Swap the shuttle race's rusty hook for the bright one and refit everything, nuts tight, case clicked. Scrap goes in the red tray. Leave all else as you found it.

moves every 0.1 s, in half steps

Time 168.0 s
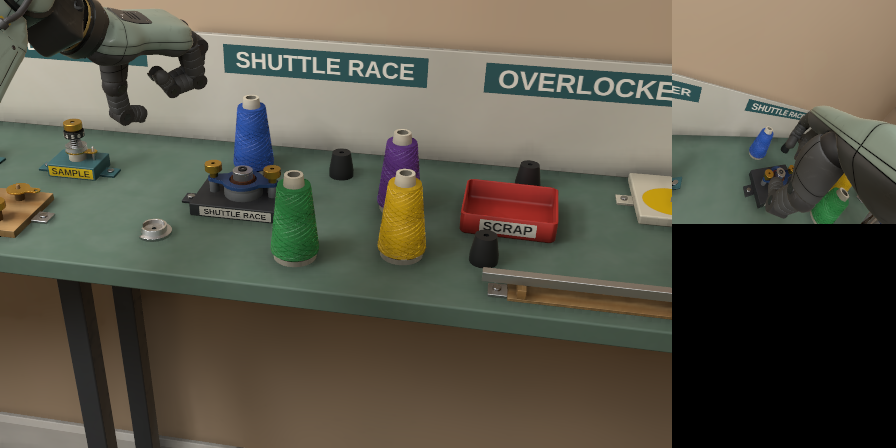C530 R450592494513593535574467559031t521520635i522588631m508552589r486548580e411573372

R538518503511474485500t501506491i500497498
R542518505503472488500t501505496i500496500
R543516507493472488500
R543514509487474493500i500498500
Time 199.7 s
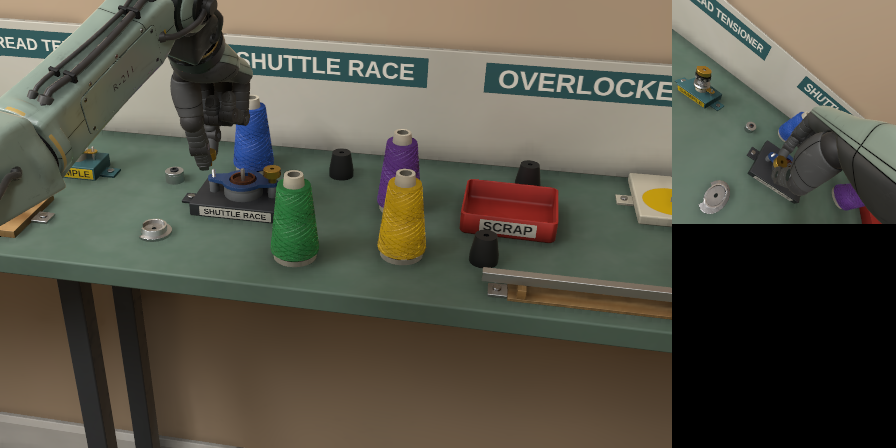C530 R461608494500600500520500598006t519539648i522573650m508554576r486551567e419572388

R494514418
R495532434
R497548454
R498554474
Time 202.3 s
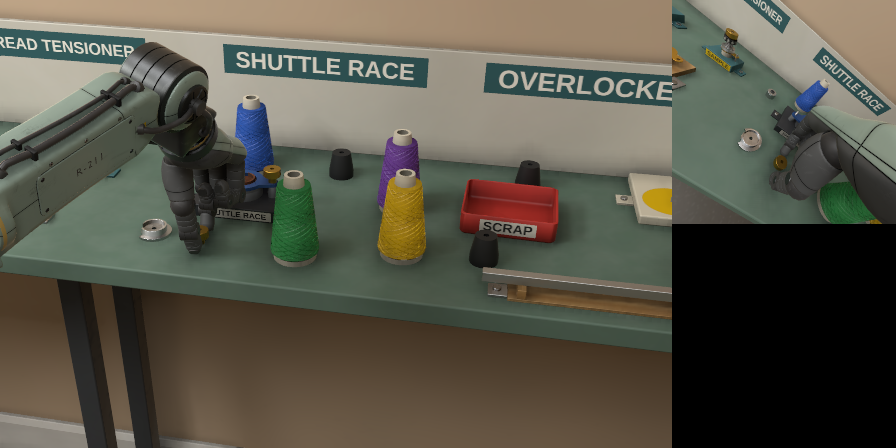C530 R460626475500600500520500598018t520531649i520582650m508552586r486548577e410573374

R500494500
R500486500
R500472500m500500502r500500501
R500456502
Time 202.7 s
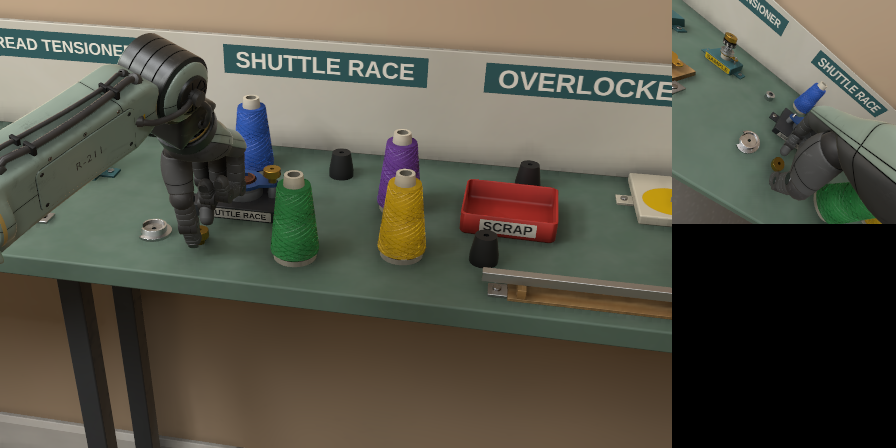C530 R460623475500600500520500598018t520530649i520582650m508553589r486548579e410573374

R507448508t500501500i500498500
R519444517
R534450532
R549464547
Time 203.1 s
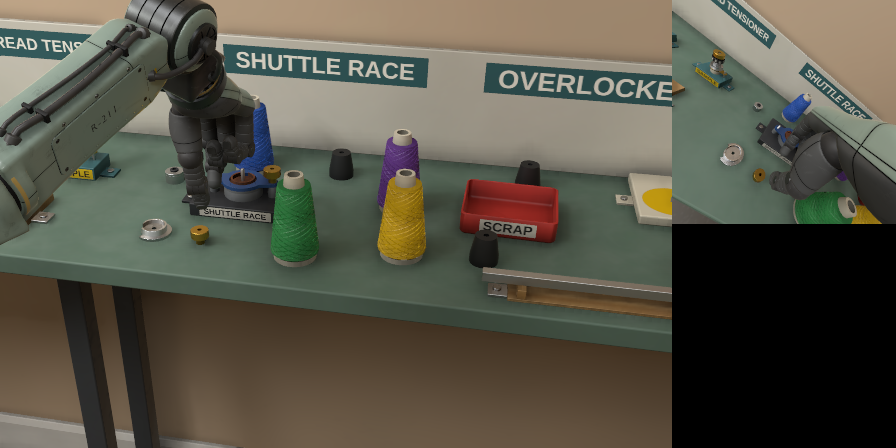C530 R464611479500600500520500598016t520531649i521581650m508553590r486548580e414573380

R562480556
R566492559
R560496556
R551498546
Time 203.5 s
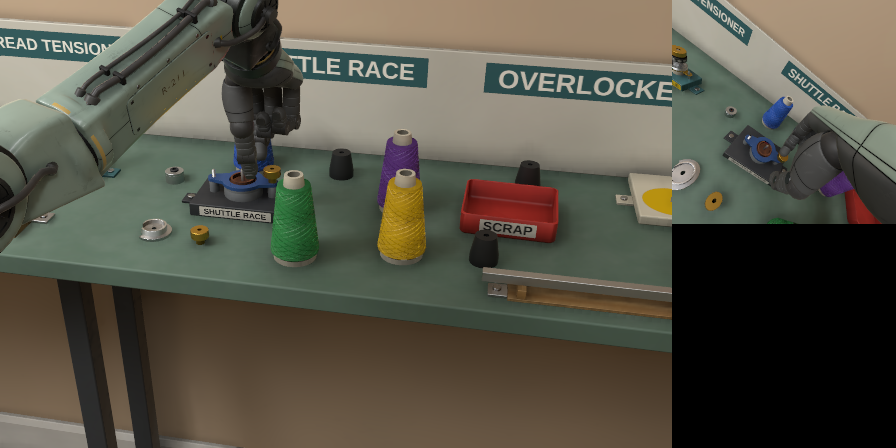C530 R478608492499600499520501598016t520531649i521581650m508553590r486548580e426570395

R538500533
R524500520
R511498511
hold
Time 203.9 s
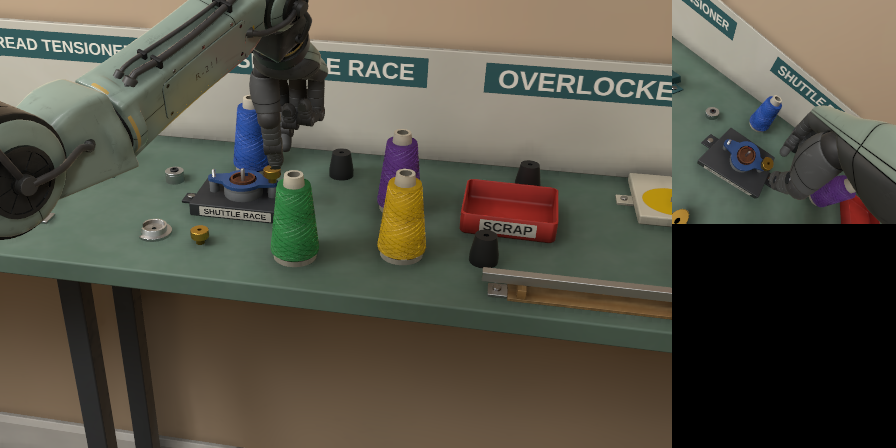C530 R484609497499600499520501598016t520531649i521581650m508553590r486548580e431568400

R500500500
hold
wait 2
R494504500
R488510503
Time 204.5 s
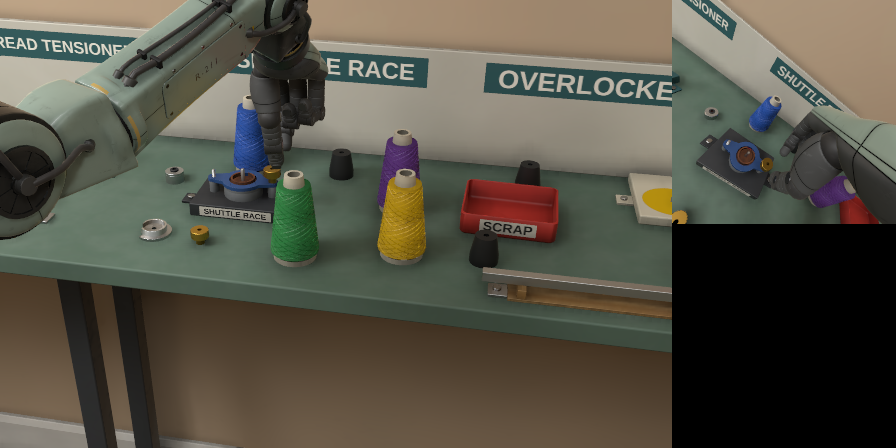C530 R483609497500600500520500598016t520531649i521581650m508553590r486548580e431568400

R484520503
R486528503
R492528503
R500526500t500501500i500497500
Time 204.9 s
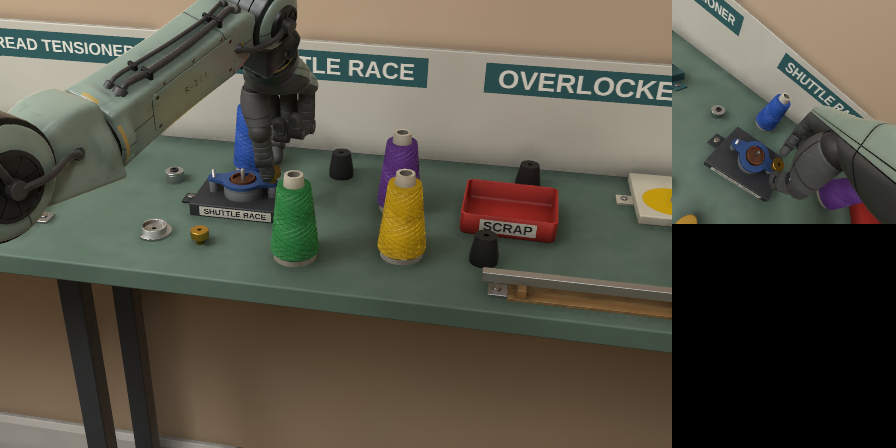C530 R481614498500600500520500598016t520531649i521581650m508553590r486548580e429569399

R518516495
R531504490t500508499i501490498m500500498r500500498
R520498474t500501500i500499500m501500500r500501500
R499502464t500501500i500499500m500500501r500500501
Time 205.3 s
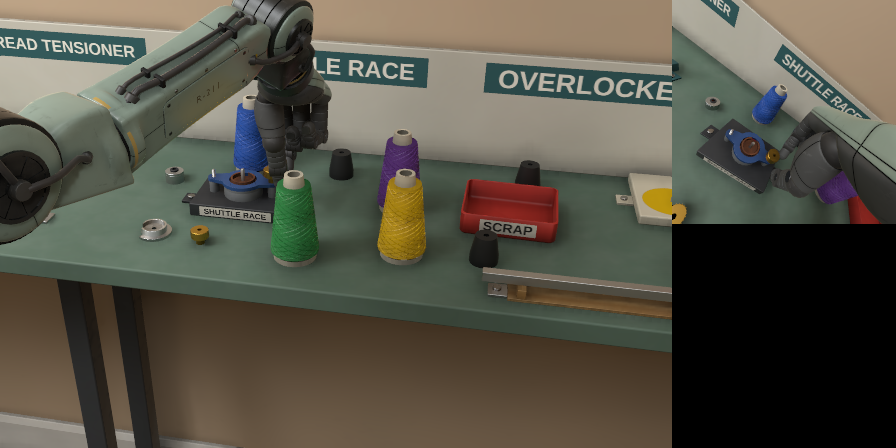C530 R485616495499600500520500598008t520536648i521574650m508553589r486548579e430569398

R487502485i499504501m500500501r500500501
R481498513
R474498522
R465500515
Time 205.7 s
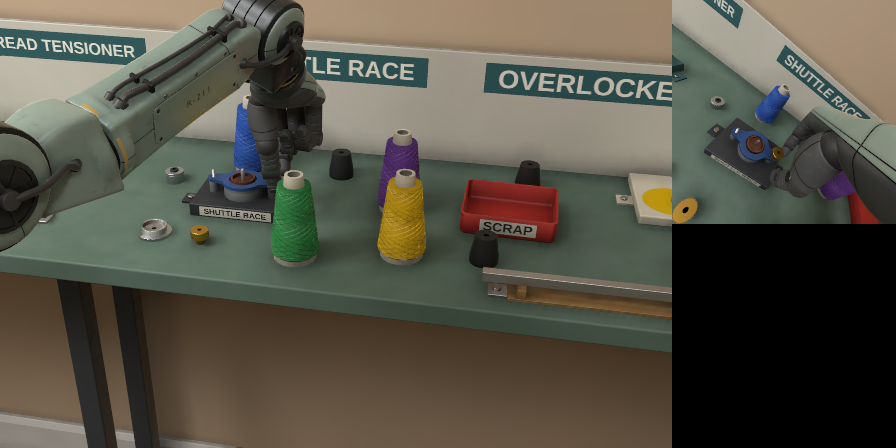C530 R482616495500600500521500598013t520535648i520582651m508553590r486548580e428569397

R464498499500498500500i501496498
R471498490i501493498
R486502527i501491498
R503504566i501491498
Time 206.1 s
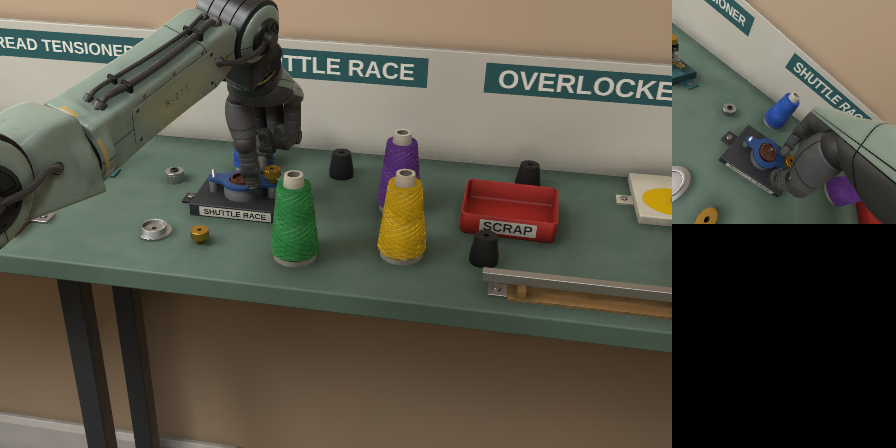C530 R476616497500600500520500598012t520534648i521578650m508552590r486548580e426570397

R515502545i500498499
R518500499i500502500
R525496480t497502500i499503501
R531496484t494501500
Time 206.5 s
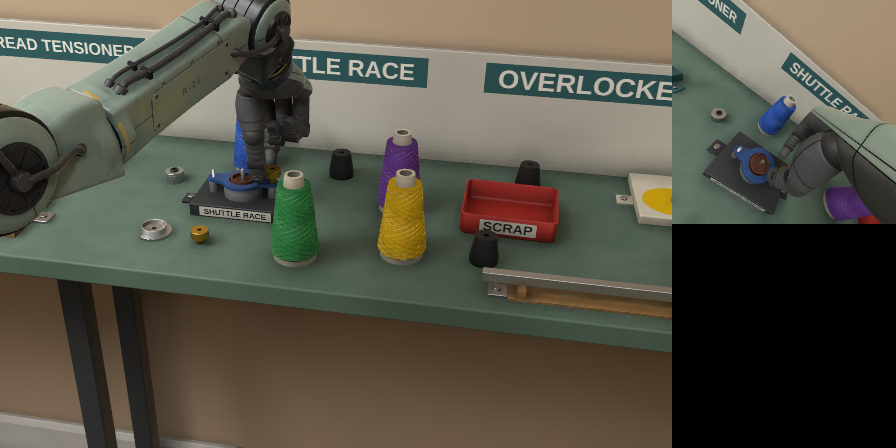C530 R479616501500600500520500598012t526533649i521577649m508553590r486548580e429568401

R536496501t491502500i500501501
R531498510t491505499
R514502473t494509498
R497502434t499508498
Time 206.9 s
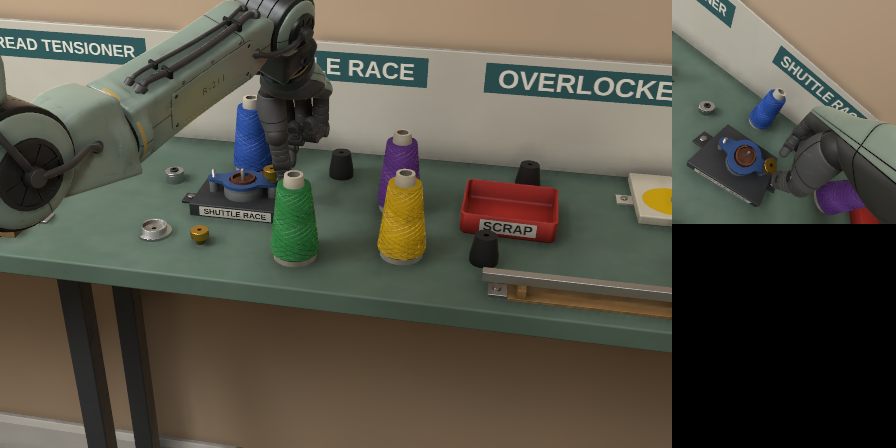C530 R485616499500600500520500598012t516534649i521578650m508553590r486548580e431568400

R485500455t502501500
R480498501t504499501
R476500522t503498501
R467500516i501496499
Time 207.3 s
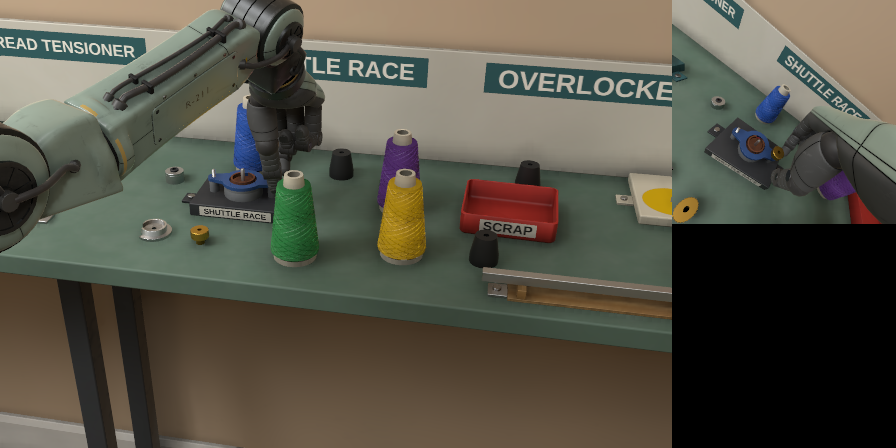C530 R482616495500600500520500598013t519535649i520582651m508553590r486548580e428569397

R464498499i501494499
R469498490i501493499
R486502527i501491498
R505504566i501491498
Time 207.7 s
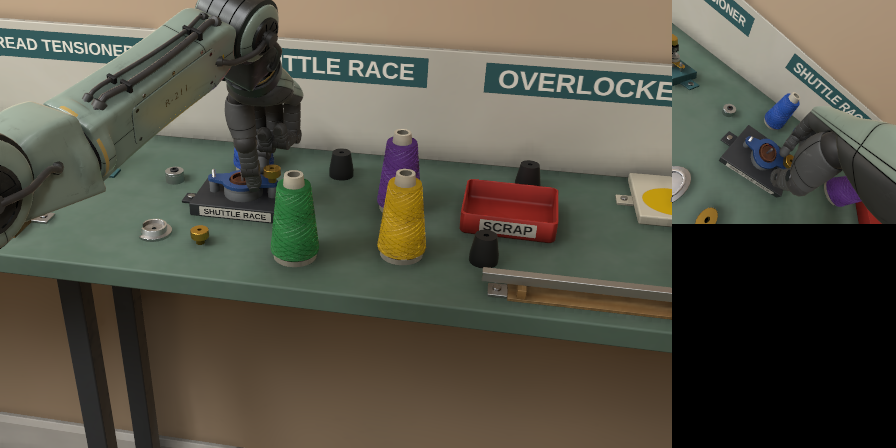C530 R476616497500600500520500598011t519535649i521577650m508553590r486548580e426570397

R515502545i500498500
R516500499i499502501
R524496478t497502499i499503501
R531496484t494502499
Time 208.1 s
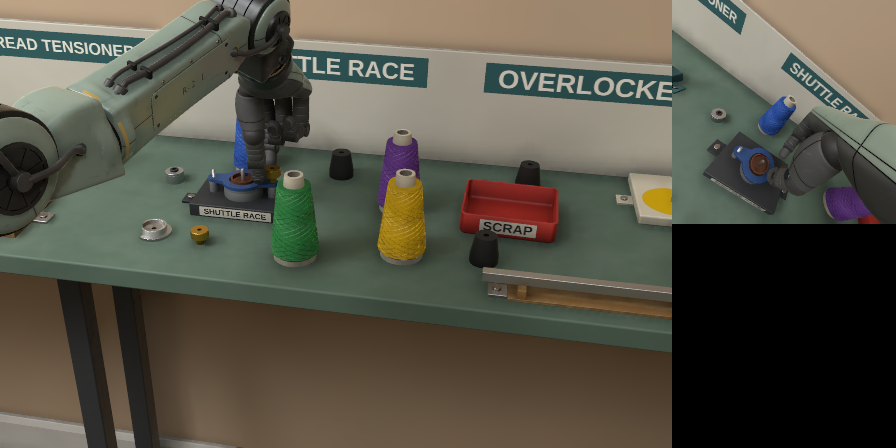C530 R479616501500600500520500598013t525533650i521577650m508553590r486548580e429568401

R536498501t492503499i500501500
R531498510t492506498
R514500473t495509498
R495502434t499507498
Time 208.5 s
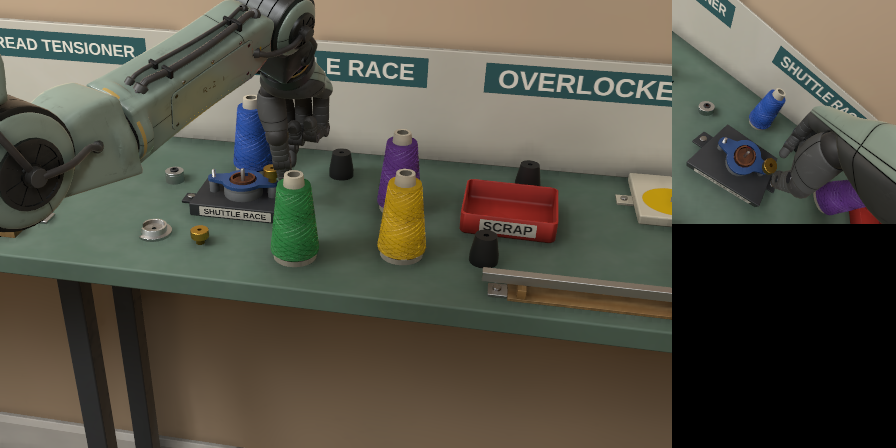C530 R485616499500600500520500598011t516535648i521577650m508553590r486548580e431568401

R485502455t502501500
R482500501t503498501
R476500522
R467500516
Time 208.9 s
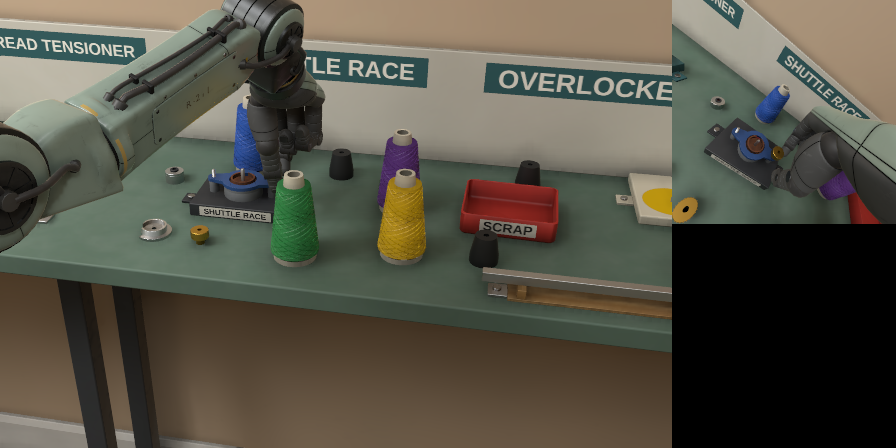C530 R482616495500600500520500598013t518535649i520582651m508553590r486548580e428569397

R464498497i501495499
R469498490t501500500i501494498
R486502527i501491498
R505504566i501491498
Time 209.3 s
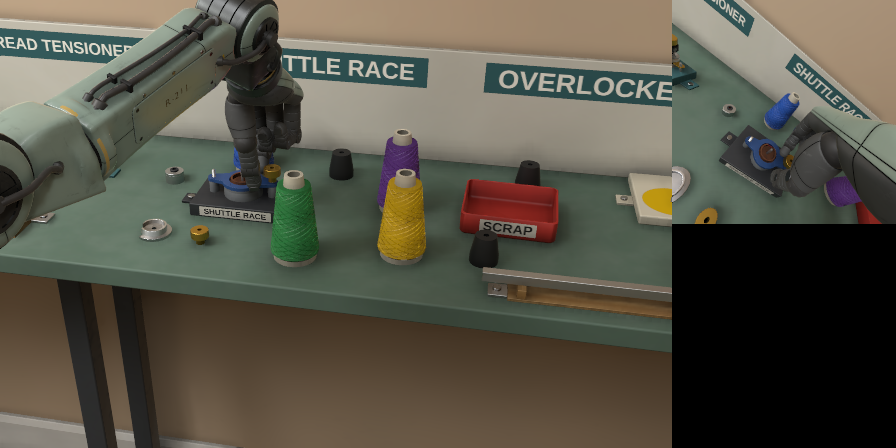C530 R476616497500600500520500598011t519535649i521577650m508553590r486548580e427570397

R513504545i500498500
R516502499i500502501
R524496478
R531496482t494501499
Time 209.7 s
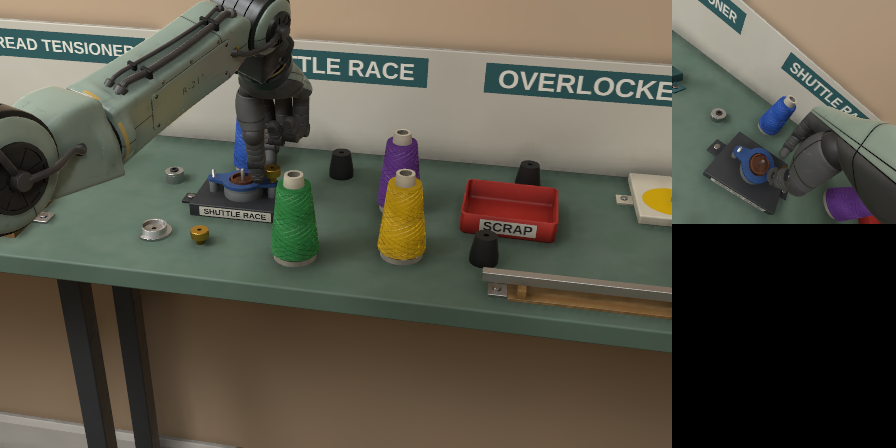C530 R479616501500600500520500598012t526533649i521577650m508553590r486548580e429568401

R536496501t491502499
R533498518t491505499
R517498517t494509499
Rt499508499
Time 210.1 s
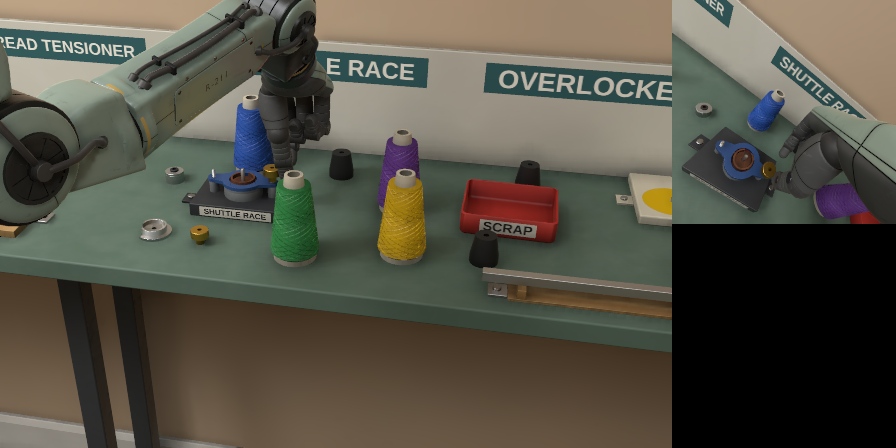C530 R486616503500600500520500598012t515534649i521577650m508553590r486548580e433567404

Rt501505499
Rt502503499
Rt503501500
Rt504499500
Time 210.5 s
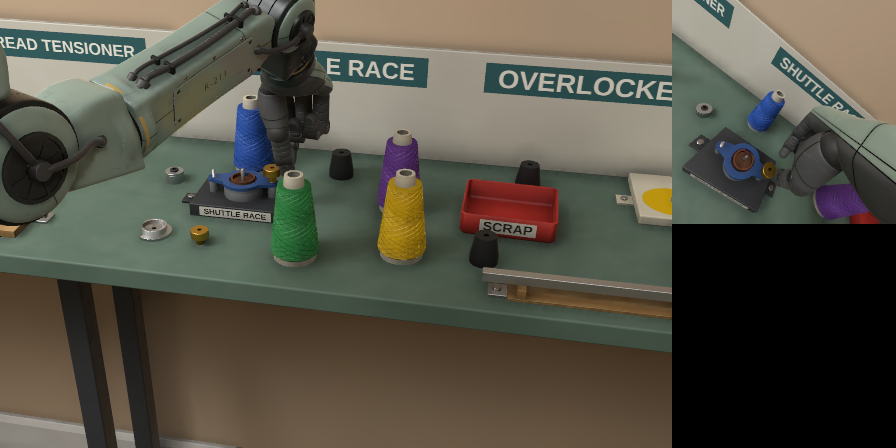C530 R485616502500600500520500598007t515538648i521577650m508553590r486548580e433567403

Rt504499500
R498502500t505499501
Rt505498501
Rt506498501
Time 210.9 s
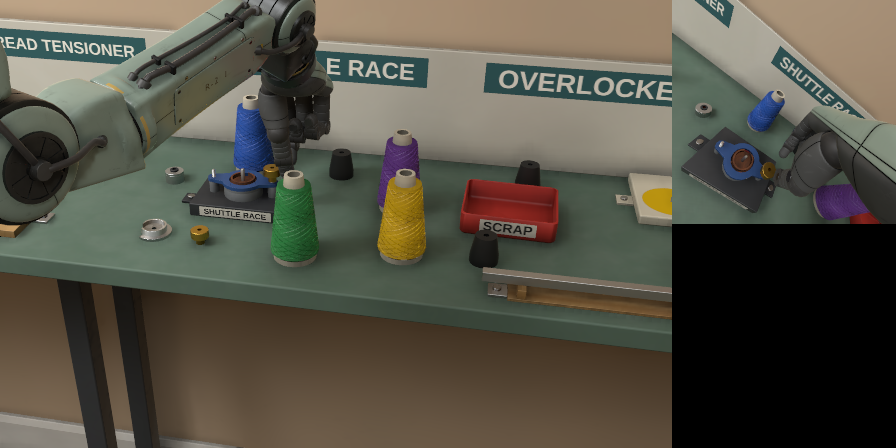C530 R486616502500600500519500598009t517537648i521577650m508553590r486548580e433567404

hold
Rt506498501
R494502476t506497501
R489504437
R485504437t505497500
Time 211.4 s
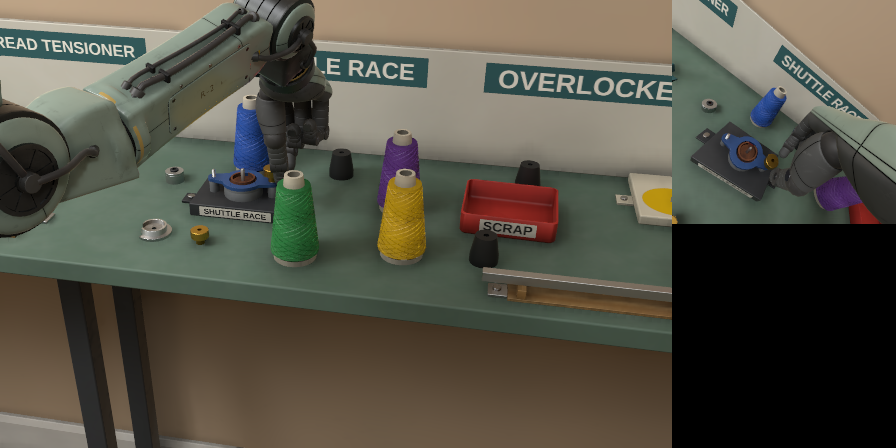C530 R485616496500600500519500598011t522534649i521577650m508553590r486548580e430569399

R485500481t499500500
R479502514t497501499i500498499
R471502520t497501500i501496499
R466498506i501494499
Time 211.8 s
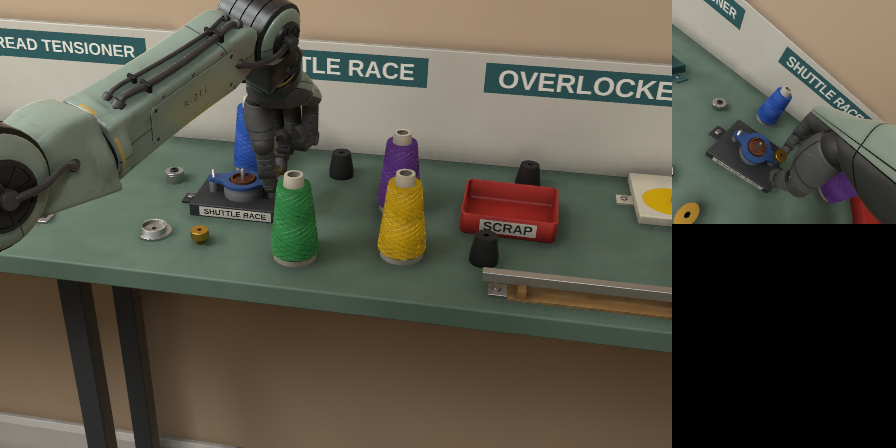C530 R481616496500600500520500598014t521535649i520582651m508553590r486548580e428569397

R467496488t499500500i501493499
R478498506i501492498
R496504552i501491498
R512504561
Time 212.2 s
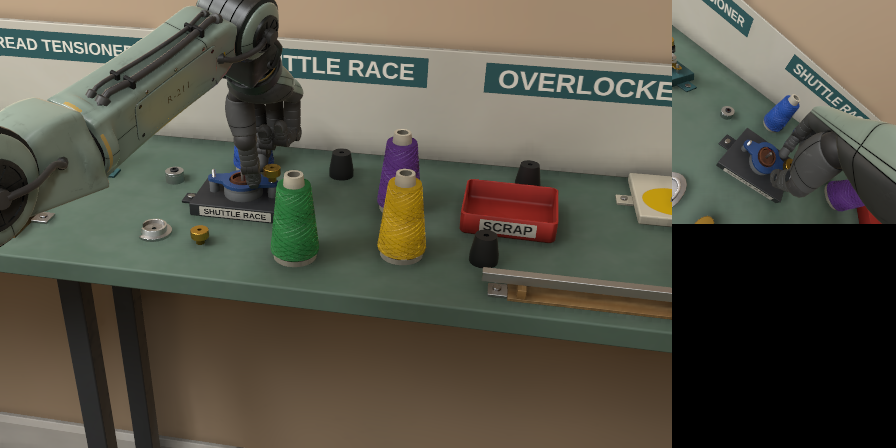C530 R476616500500600500520500598010t520535649i521575649m508553590r486548580e427569399

R515502519i500502500
R521498484
R529496480t496502500i499503501
R533496492t493501500
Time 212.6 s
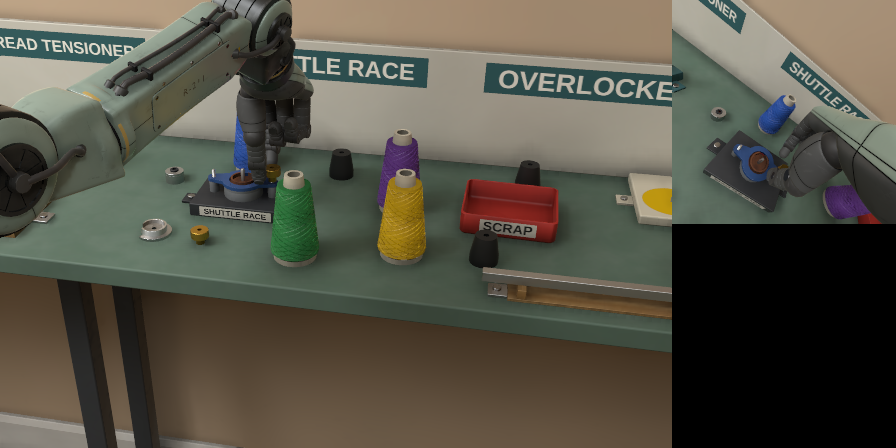C530 R480616501500600500520500598014t525532649i521577650m508553590r486548580e430568401

R537496511t491503499
R524500496t492507498
R504502450t496510498
R490502439t501505499
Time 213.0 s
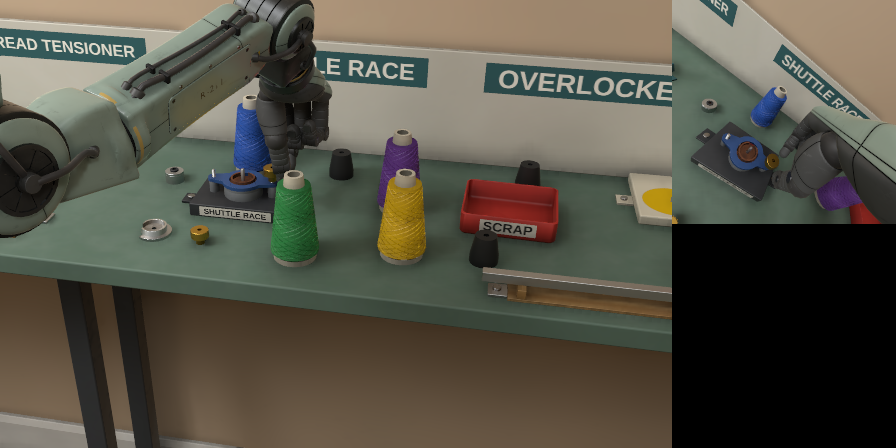C530 R485617496500600500520500598011t516535648i520578650m508553590r486548580e430569399

R482498479t503500500
R479498514
R471502520t502498501i501495499
R467500508i501494499
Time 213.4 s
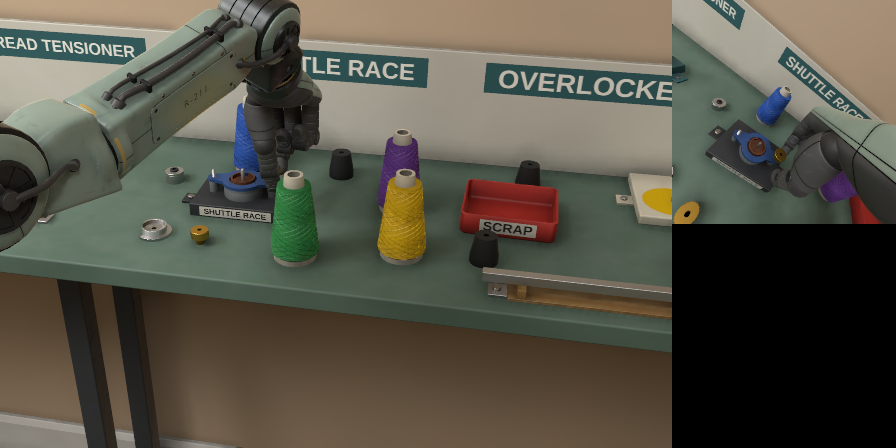C530 R481616495500600500520500598013t519535648i520582651m508553590r486548580e428570397

R467496488i501493498
R478498506i501492498
R496504552i501490498
R510504561
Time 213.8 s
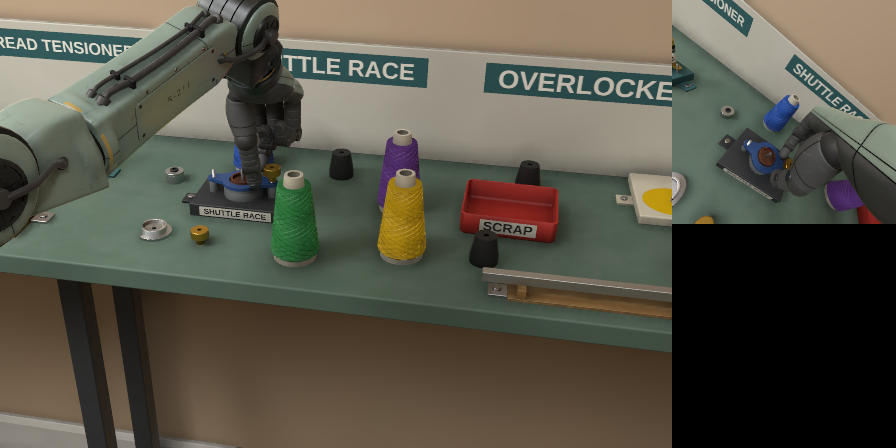C530 R477616500500600500520500598010t519534649i521575649m508552590r486548580e427569399

R516502521i500501501
R521498486i499503501
R529496480t496503499
R533496492t493502499i500502500
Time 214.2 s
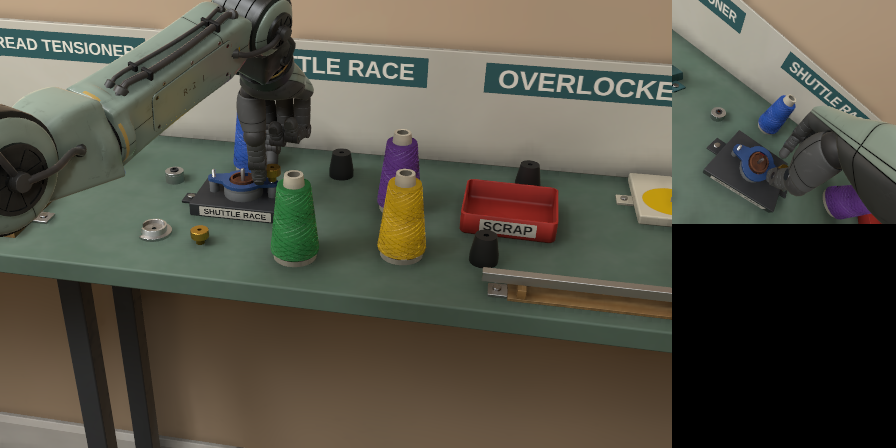C530 R480616501500600500520500598014t525532650i521577650m508553590r486548580e430568401

R535496512t492504498i500501500
R524498496t492508498
R504502448t497509498
R490504439t501503500
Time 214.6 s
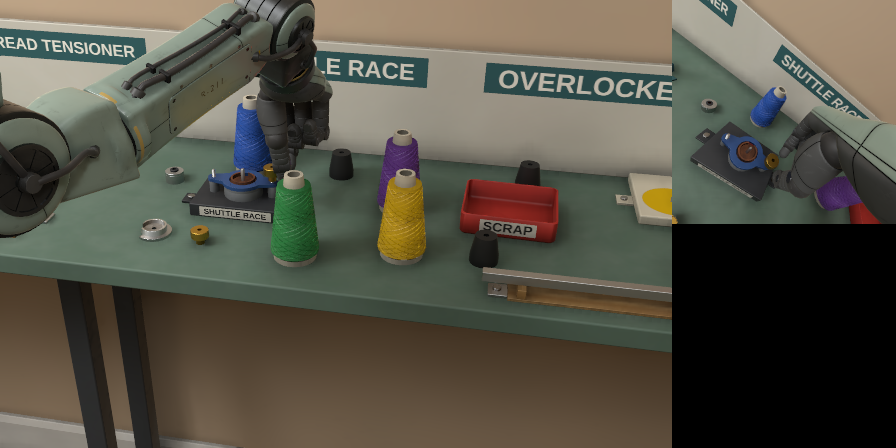C530 R485616496500600500520500598010t516536648i521577650m508553590r486548580e430569399

R483500481t503499501
R479498514
R471502520
R466500506t501499500i501494499
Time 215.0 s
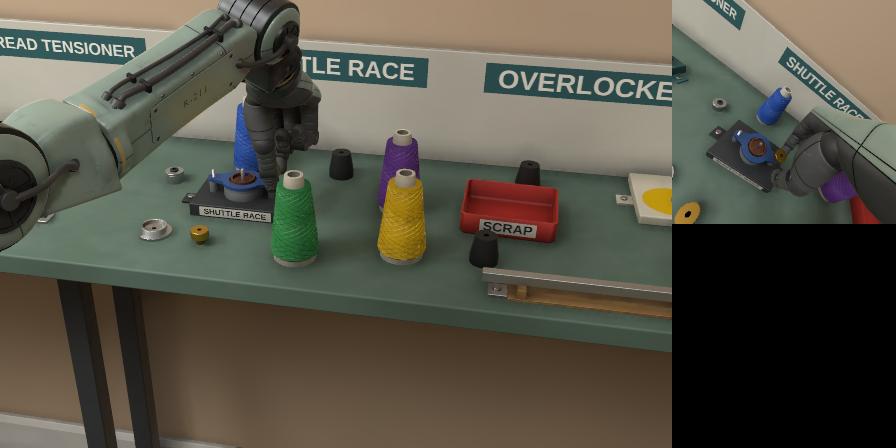C530 R481616496500600500520500598013t519535649i520582651m508553590r486548580e428570397

R469496488i501493499
R480498505
R498504552i500492498
R513504563i500498499
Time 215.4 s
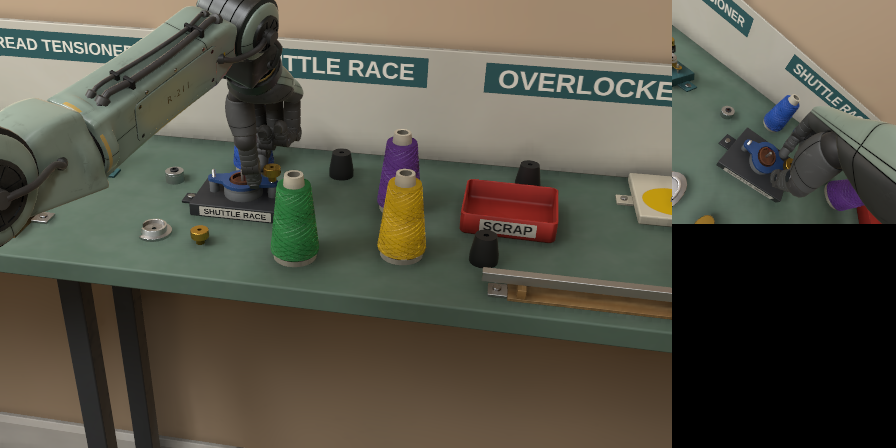C530 R477616500500600500520500598011t519534649i521575650m508553590r486548580e427569399

R516502521i500502500
R521498484
R528496478t496502500
R533496492t492500500
